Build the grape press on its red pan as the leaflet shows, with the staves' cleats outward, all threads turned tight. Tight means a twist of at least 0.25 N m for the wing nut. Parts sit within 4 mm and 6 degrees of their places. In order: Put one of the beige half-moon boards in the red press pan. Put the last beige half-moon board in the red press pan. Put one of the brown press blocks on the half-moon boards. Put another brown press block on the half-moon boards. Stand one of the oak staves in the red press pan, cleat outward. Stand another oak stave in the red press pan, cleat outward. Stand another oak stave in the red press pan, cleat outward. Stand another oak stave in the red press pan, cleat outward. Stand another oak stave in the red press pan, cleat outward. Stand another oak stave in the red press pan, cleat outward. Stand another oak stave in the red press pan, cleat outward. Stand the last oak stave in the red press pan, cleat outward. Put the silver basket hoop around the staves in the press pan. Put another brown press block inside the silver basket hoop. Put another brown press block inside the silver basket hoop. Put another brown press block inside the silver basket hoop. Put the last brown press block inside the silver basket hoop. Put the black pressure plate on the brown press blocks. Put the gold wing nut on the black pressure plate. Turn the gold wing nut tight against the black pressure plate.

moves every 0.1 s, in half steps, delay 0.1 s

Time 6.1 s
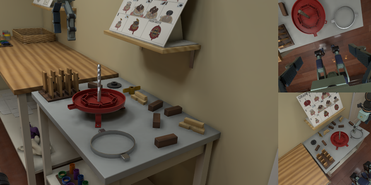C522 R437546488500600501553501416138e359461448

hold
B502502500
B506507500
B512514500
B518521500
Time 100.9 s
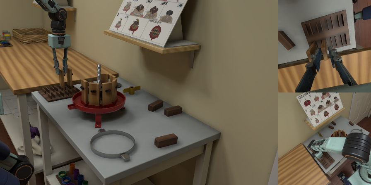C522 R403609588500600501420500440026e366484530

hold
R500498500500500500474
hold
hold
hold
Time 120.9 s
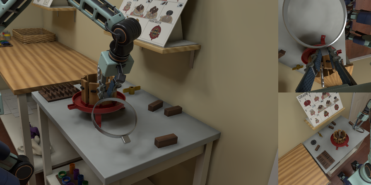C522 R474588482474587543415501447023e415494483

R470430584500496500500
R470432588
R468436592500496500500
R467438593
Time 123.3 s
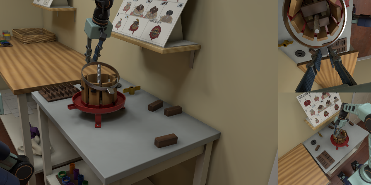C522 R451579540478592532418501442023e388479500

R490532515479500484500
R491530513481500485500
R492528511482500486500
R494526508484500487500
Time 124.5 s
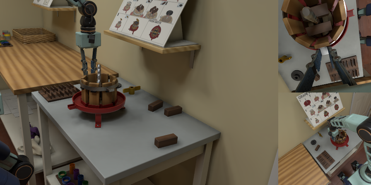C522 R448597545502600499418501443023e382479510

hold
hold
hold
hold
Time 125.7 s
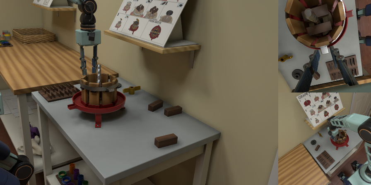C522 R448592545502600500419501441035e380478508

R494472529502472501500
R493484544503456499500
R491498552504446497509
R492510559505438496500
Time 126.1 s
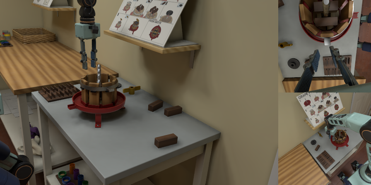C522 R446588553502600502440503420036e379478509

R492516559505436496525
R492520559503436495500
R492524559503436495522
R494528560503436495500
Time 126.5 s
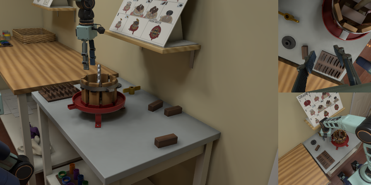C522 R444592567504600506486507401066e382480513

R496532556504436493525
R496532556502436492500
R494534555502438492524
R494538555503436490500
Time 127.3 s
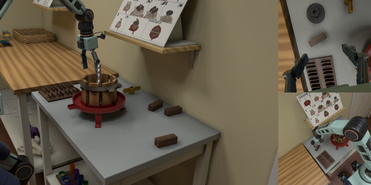C522 R442608590508599513570504428108e391488522

R500552534501468494500
R501546519500482496500
R501530512
hold
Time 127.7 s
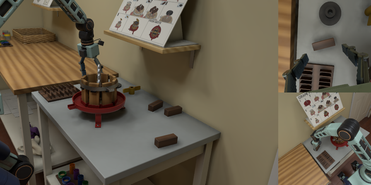C522 R443619596509598515583501445108e397496529

R500502500
hold
hold
R502518501
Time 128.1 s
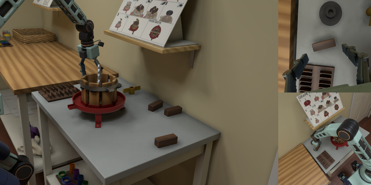C522 R443620596509598515583501445108e397496529

R503534504500498500500
R503542506
R503536506
R503526504
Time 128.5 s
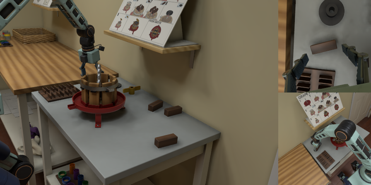C522 R443627597509598515584501445108e400500532

R502514501
R500506500
hold
hold
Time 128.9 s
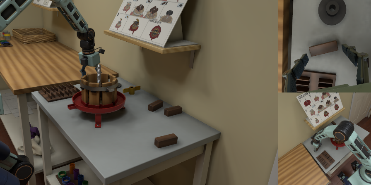C522 R443630597509598515584501445108e401501533

R500498500502500501464
hold
hold
hold
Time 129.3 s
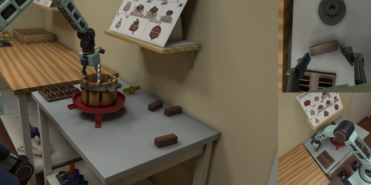C522 R443629597509598516584501445083e401501532

R500500500
hold
hold
hold
R502480496
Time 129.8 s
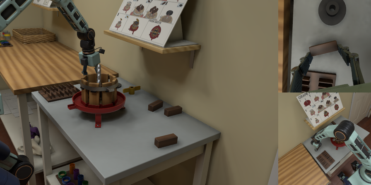C522 R443629597509598516584501445082e401501532

R504458493498502499500
R508434477498504499500
R513422462500506500500
R521414446500508500500
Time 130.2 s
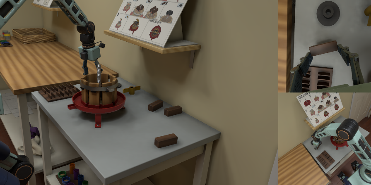C522 R445616593510598516582501443082e397494526

R525416434500508500500
R528420424498510499500
R530426421498512499500
R532428417498512499500
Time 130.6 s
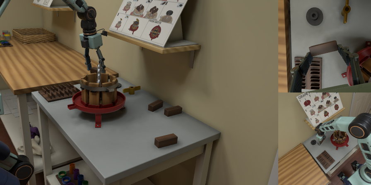C522 R450601579512598515578500438082e393486516

R531432415499512502500
R530440412499514502500
R529446409497514501500
R529452405498514499500
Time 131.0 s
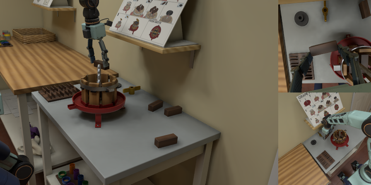C522 R458585557513598513571500430082e385478501

R529460400500516500500
R525476400499516502500
R520490405499516502500
R514508421499514502500
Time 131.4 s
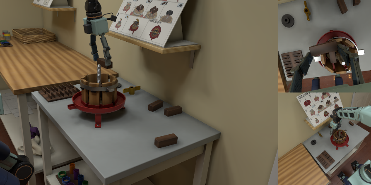C522 R464579536514598512562501422082e380475494

R508522441499510502500
R504534466498506499500
R501534485498504499500
R501522494
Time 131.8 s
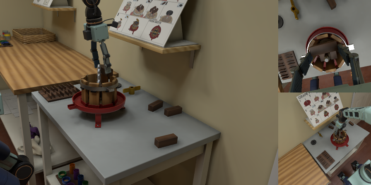C522 R465585527514598511558501418082e381476493

hold
hold
hold
R496522500
R495544497499500502500
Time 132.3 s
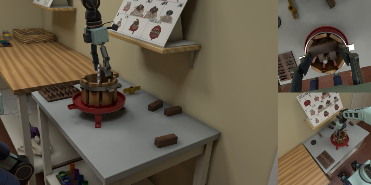C522 R465586527515598511558500418082e382476493

R498548499
R500540500
R500530500
R500518500
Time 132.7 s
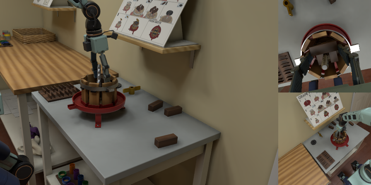C522 R464596526514599510558501418082e387478495

hold
hold
R500502500
hold
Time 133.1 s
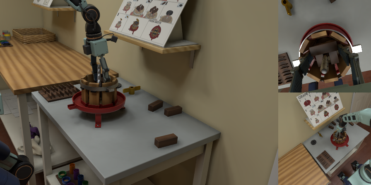C522 R464598526514598511558501418082e387478495

R500502500500500500510
R500502500500500500507
hold
hold
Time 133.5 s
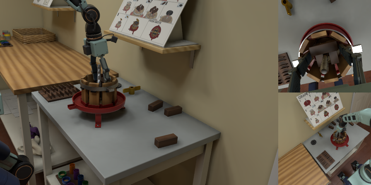C522 R464598526514598511558501418090e387478495

R500496500
R496480498
R494464495
R490458488
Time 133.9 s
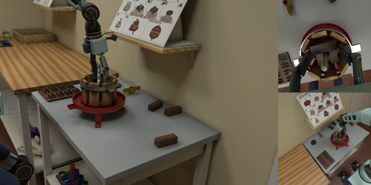C522 R464594526514598511558501418090e385477494

R486460479499500502500
R480464460496502503500
R477468441495506504500
R485476429496514507500
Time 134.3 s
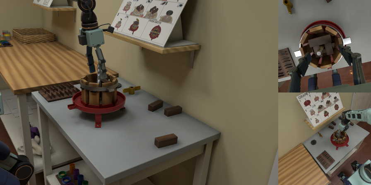C522 R460586517513599509556500417090e377474490

R503486425496522507503
R526496428495532504500
R545504426495540504505
R559512434495544504500
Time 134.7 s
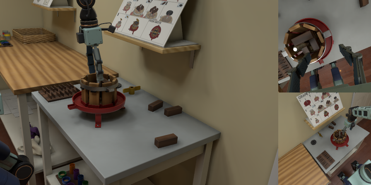C522 R464584501510599504536500407096e380475489

R569516441496550503504
R571518449497550501500
R574520453498550499500
R579522456496550498500
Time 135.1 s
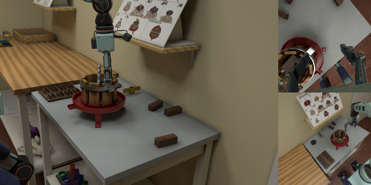C522 R480588489508600499498499400100e395481490

R580526458497548496505
R578528464497548496500
R579528465497548496503
R580532467497548494500
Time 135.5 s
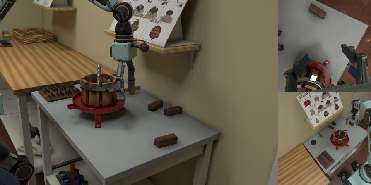C522 R498594481507600494461497408108e411492492

R581536465497548494500
R579536469497546492500
R578540471497546492500
R577544470497544492500
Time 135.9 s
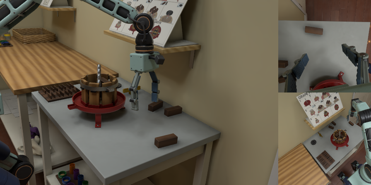C522 R515602474508599489431498428108e426508493

R577550468499544493500
R568556472499538493500
R558560476497530492500
R538552484498518495500
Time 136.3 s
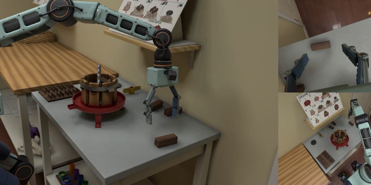C522 R529613468507599486414499449108e437525490

R520542488500508496500
R508522493
hold
R502500501500500500500
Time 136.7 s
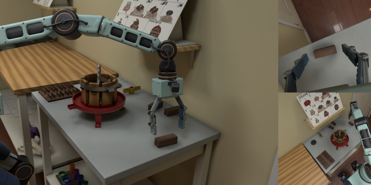C522 R533620466508599486411501455108e441536487

hold
R500500500
R498502499
R503516499
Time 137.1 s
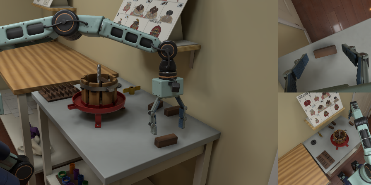C522 R533620466508599486411501455108e441537487

R505534498500498500500
R505540496
R505534496499498497500
R504526497
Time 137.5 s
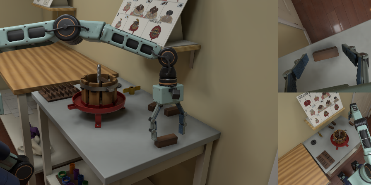C522 R534627465508599486411501454108e442541487

R503516499500498500500
hold
hold
hold
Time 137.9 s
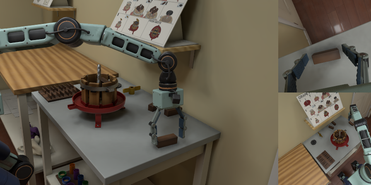C522 R534630465509599486412501453108e442543486

R500500500500500500464
hold
hold
hold
hold
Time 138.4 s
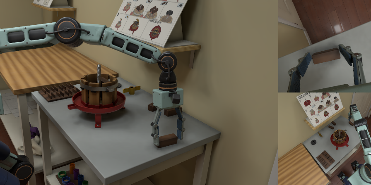C522 R534630465509599486412501453083e442543486

hold
hold
hold
R496480500500498500500
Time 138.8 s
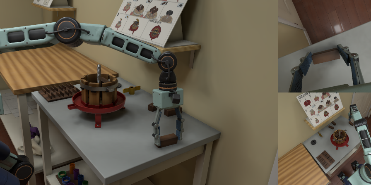C522 R534629465509599486412501453082e442543486

R487458502500494500500
R470438509501486503500
R450432514500476504500
R435430520502468505500
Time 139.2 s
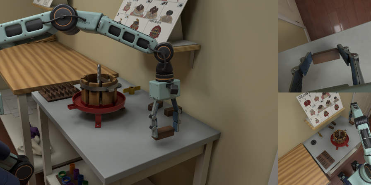C522 R528618467510599487418500443082e437526490

R426434525502464505500
R421440526501460507500
R420446528501458507500
R419448530501456507500
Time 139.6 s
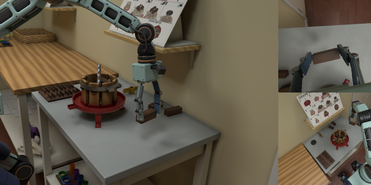C522 R511604472511599490438499421082e423503492

R418450532501456507500
R420452533502458505500
R422454536503456506500
R422456536502454505500
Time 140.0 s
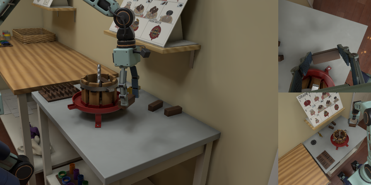C522 R493594480511599495468498405082e406487491

R426460538502454505500
R425460544503454504500
R426462547502454501500
R430466552502454501500
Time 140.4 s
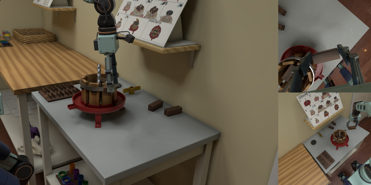C522 R476585489512599499503499400082e389478489

R432468557502452501500
R438474563502454501500
R445478571503456499500
R458486582504458497500
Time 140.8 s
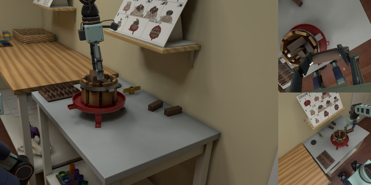C522 R462579503512599505538499408082e374473488

R471496582505464496500
R487512577505474496500
R500524565504484497500
R505534543504492497500
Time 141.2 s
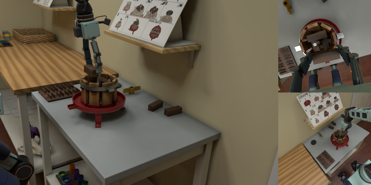C522 R458581519514599509556500417082e373473490

R504534522
R501522507
hold
hold
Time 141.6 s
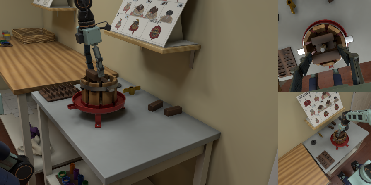C522 R459586522515598511557500418082e376474491

hold
R504522502500498500500
R505544503
R505552503
R502540501
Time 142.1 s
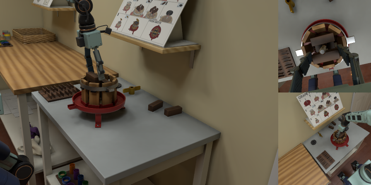C522 R460592523514598511558500418082e381475492

R498528499
R498518499
R500508500
R500502500
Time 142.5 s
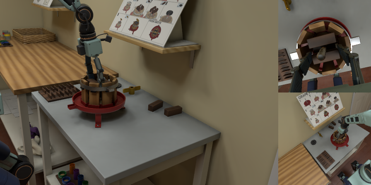C522 R459598523515598511558500418082e383476493

hold
hold
R500502500499500502510
R500502500499500502507
R500502500500500500500
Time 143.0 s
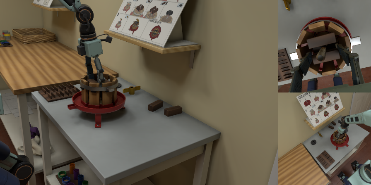C522 R459598523514598511558501418088e383476493

hold
R498488499
R495470497
R497458501499498497500
